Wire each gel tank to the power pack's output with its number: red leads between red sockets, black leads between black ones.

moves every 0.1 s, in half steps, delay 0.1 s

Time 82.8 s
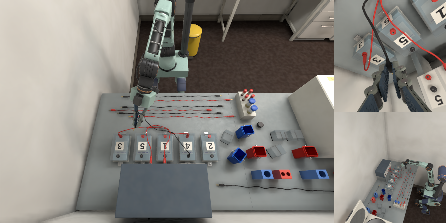C563 R466666323477582447592501461010e498599446

R573474427500448498500
R552494410500462498500
R526508402498474500500
R510518407498484500500
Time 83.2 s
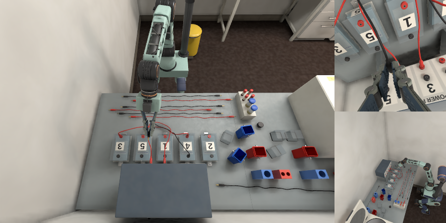C563 R479662307496582443600500493010e496605430

R501518423498492500500
R498512441498496500500
R499512456
R500506476498498500500
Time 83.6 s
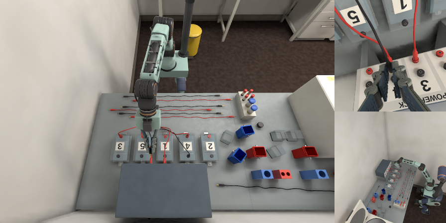C563 R480665291499582443600501500010e494614417

hold
hold
hold
R497498496
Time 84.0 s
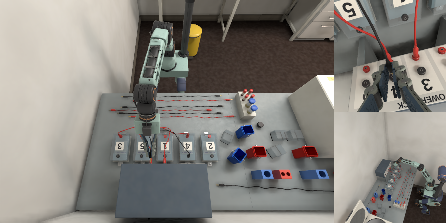C563 R480666289500582442600501500010e494614416

R497496492
R498498490
R500500486
R499500480
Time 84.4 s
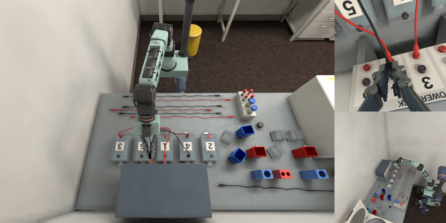C563 R479665287500582442600501500010e493616414

R500500474
R499500468
R500500465
R501502469
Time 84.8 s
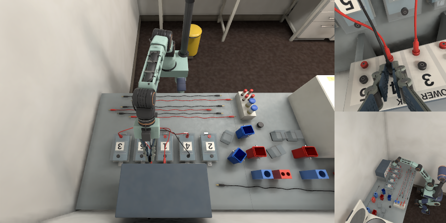C563 R479665284500583444600501500010e492622407

R500502474
hold
hold
R500500488
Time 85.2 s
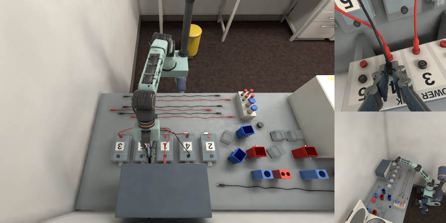C563 R479665283500583445600501500010e492622407

R499500494
R500500500
R501500504
hold
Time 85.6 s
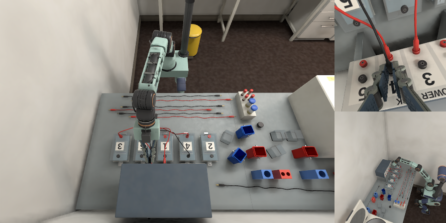C563 R479665283499582443600501500010e493619410

hold
R501498504500500500514
hold
hold
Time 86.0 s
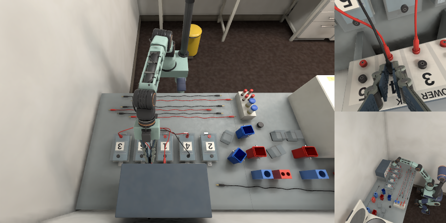C563 R479665284499582442600501500014e493619410

hold
hold
hold
R498476514
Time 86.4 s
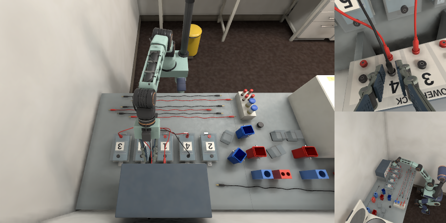C563 R479665284499582442600501500024e493619410

R499448531
R493428552502496502500
R483438566509490507500
R465474581519480517500
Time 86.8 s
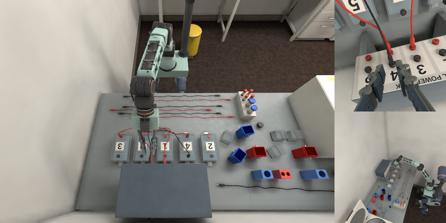C563 R478653294499583444600503504024e493613418

R450516590527470526500
R442544589532464531500
R441548583532462531500
R444550578534462531500
